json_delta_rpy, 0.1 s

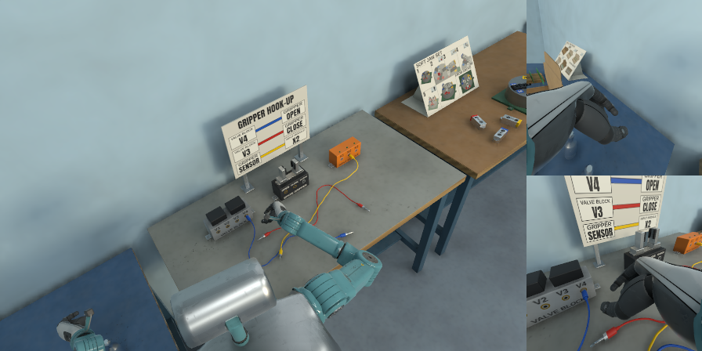R 568 -343 96, 53 47 -70, 67 -74 1, 15, tips 15 26 124, 15 68 125, 6 43 74. L 522 372 229, 74 -35 -57, -43 -90 0, 15, tips 15 -26 124, 15 -68 125, 6 -43 74. Base. Camera -296 31 1301, 63 -29 -72, -54 -83 -14

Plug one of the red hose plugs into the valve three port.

{"right": {"position": {"x": -1.9, "y": -5.4, "z": -2.3}, "rotation": {"roll": 0.6, "pitch": -0.1, "yaw": 4.1}}}
